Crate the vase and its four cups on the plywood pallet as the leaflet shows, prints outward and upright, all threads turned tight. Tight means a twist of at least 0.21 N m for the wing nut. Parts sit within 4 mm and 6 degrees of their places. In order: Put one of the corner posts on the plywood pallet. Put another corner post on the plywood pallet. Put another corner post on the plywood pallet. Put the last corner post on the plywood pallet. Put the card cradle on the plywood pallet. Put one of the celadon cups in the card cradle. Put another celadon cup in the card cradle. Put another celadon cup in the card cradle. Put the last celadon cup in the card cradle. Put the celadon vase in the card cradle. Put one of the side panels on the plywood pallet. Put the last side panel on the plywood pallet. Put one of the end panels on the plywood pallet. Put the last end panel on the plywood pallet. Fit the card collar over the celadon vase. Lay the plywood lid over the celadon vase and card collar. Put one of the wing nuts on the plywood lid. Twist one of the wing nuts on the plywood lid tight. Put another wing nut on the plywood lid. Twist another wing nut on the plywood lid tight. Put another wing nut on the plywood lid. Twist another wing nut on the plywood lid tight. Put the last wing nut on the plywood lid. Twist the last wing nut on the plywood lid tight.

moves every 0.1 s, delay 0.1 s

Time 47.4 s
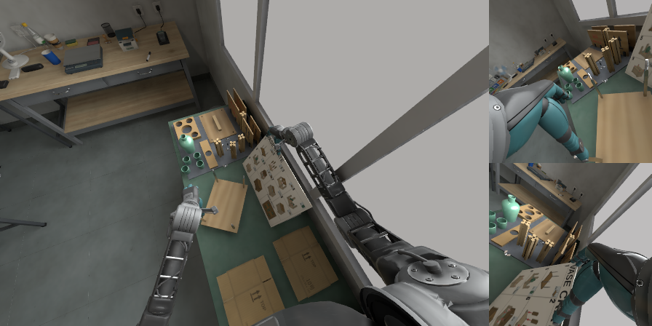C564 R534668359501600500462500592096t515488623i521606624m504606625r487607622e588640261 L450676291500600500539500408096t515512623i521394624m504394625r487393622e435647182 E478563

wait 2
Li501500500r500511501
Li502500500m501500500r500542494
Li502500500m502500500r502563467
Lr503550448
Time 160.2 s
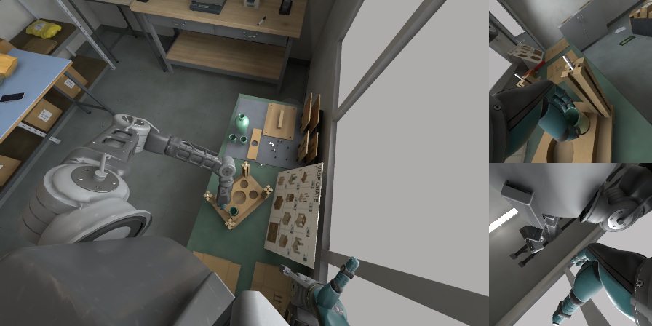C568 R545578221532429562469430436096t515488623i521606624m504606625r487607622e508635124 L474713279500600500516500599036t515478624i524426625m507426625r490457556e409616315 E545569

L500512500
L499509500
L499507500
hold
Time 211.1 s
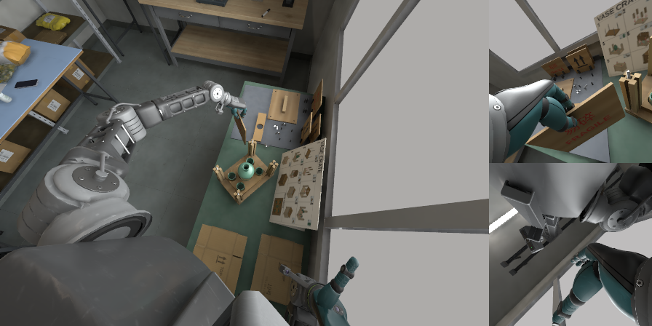C569 R549574224532429562469430436096t515488623i521606624m504606625r487607622e511631128 L497678387500600500405500468001t515460625i524445625m506445625r490457556e410605323 E545569

hold
hold
L499493493500504500500
L499485485500510500500
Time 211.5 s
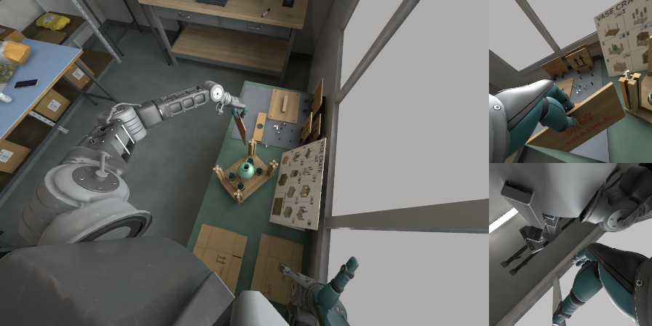C569 R549574224532429562469430436096t515488623i521606624m504606625r487607622e511631128 L497678386500600500405500469001t515460625i524445625m506445625r490457556e410604323 E545569

L497474474500517500500
L497466465500523500500t501481493m500509496
L496462459500527500500
L497461457500528500500
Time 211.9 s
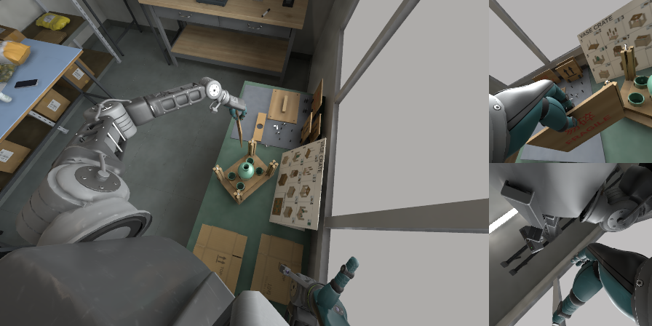C569 R549574224532429562469430436096t515488623i521606624m504606625r487607622e511631128 L496667374500600500400500494001t515460625i524445625m507445626r490457556e402597323 E545569

L497462456499529500500
L496462455499529500500
L496463454499530499500
L496465454499530499500
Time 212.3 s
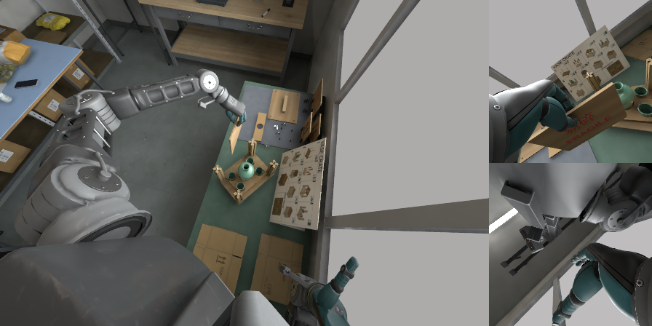C569 R549574224532429562469430436096t515488623i521606624m504606625r487607622e511631128 L494652356500600501406500534001t515460625i524445625m507444626r490457556e396588323 E545569

L496469453499531500500
L496475454499530500500
L497495464499524500500
L498516477499516500500
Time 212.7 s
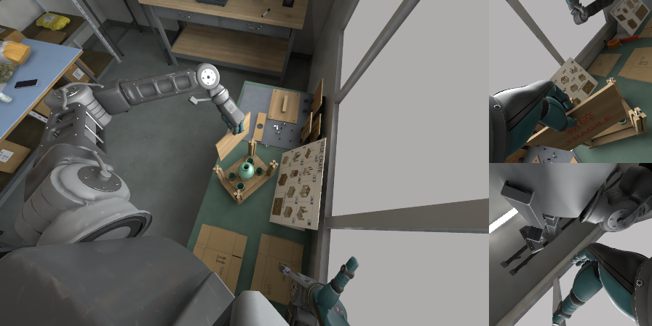C569 R549574224532429562469430436096t515488623i521606624m504606625r487607622e511631128 L492640338501600500428501570001t515460625i524445625m507444626r490457556e395586323 E545569

L499523488m498510495
L499518496
L500509500
L501503501500501500500
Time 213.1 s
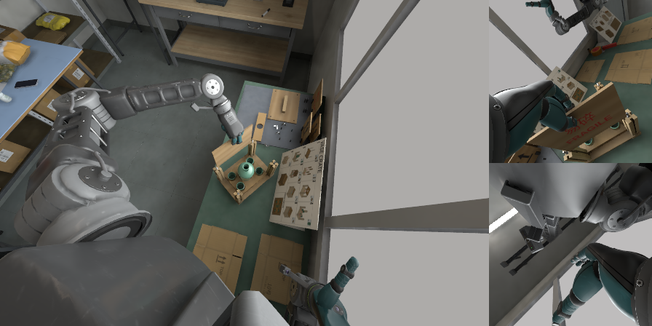C569 R549574224532429562469430436096t515488623i521606624m504606625r487607622e511631128 L492648334501600499435501576001t515460625i524445625m506444626r490457556e396590323 E545569

hold
hold
hold
hold
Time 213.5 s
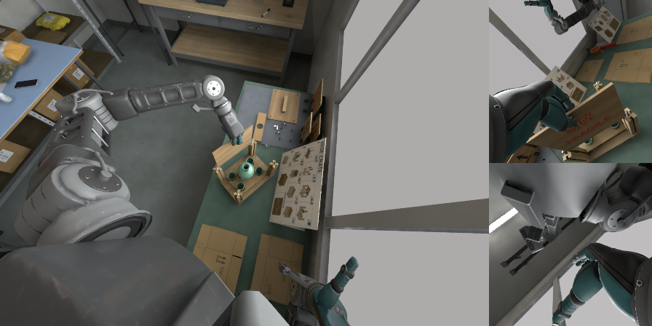C569 R549574224532429562469430436096t515488623i521606624m504606625r487607622e511631128 L492649334501600499436501577001t515460625i524445625m506444626r490457556e397590323 E545569

hold
hold
hold
hold
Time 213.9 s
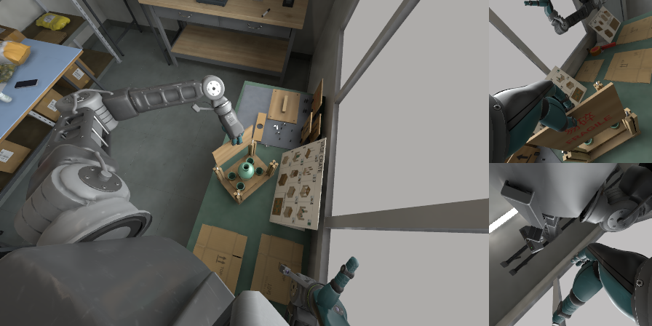C569 R549574224532429562469430436096t515488623i521606624m504606625r487607622e511631128 L492649334501600499436501577001t515460625i524445625m506444626r490457556e397590323 E545569

L500500501
hold
hold
hold
L500500500500499499500
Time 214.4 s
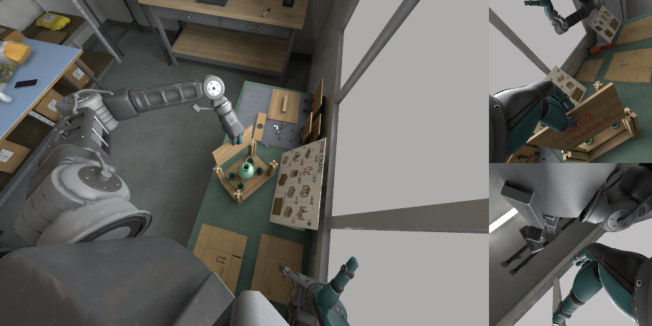C569 R549574224532429562469430436096t515488623i521606624m504606625r487607622e511631128 L492649334501600499436501577001t515460625i524445625m506444626r490457556e397590323 E545569

L501501500
L501502500501499499500
L501503501
L500503501
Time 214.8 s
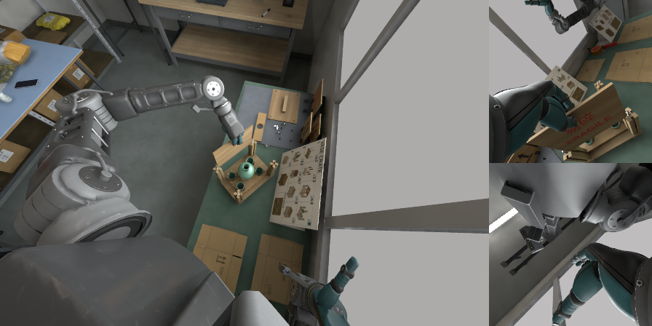C569 R549574224532429562469430436096t515488623i521606624m504606625r487607622e511631128 L493649334502600500435502576001t515460625i524445625m506444626r490457556e397590323 E545569

L499505500
L500505499
L500505500
L500503500
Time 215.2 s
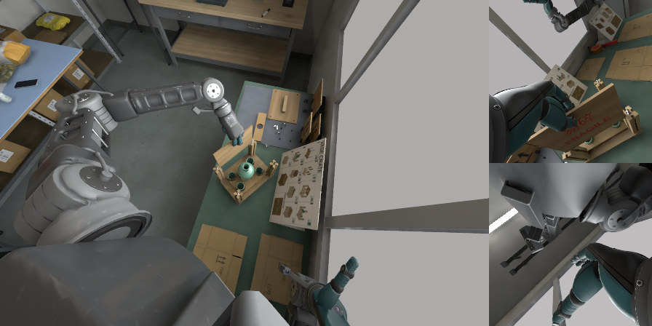C569 R549574224532429562469430436096t515488623i521606624m504606625r487607622e511631128 L492651334502600500435501576001t515460625i524444625m506445625r490457556e397591322 E545569

hold
hold
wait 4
L501496501
L501491501
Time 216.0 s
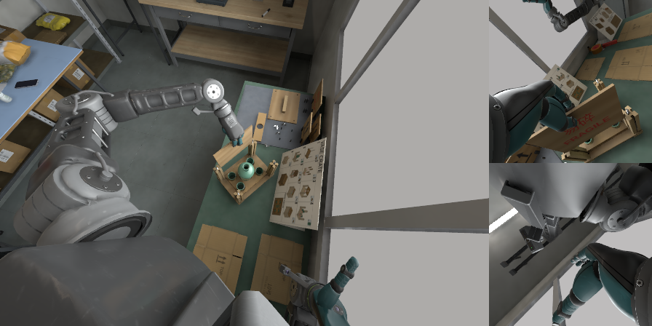C569 R549574224532429562469430436096t515488623i521606624m504606625r487607622e511631128 L492651334502600500435501576001t515460625i524444625m506445625r490457556e397591322 E545569

L500487500
L499488500
L500493500
hold
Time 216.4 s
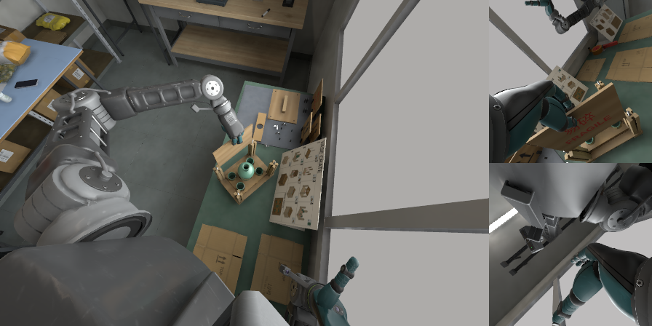C569 R549574224532429562469430436096t515488623i521606624m504606625r487607622e511631128 L492647334502600500435501576001t515460625i524444625m506445625r490457556e396589323 E545569

L500499500
hold
hold
hold
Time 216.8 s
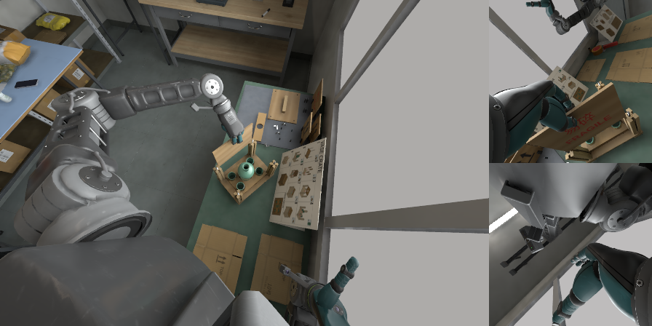C569 R549574224532429562469430436096t515488623i521606624m504606625r487607622e511631128 L492647334502600500435501576001t515460625i524444625m506445625r490457556e396589323 E545569

hold
L501504500499501500500e502501501
L502508500499502500500
L502506500499502500500
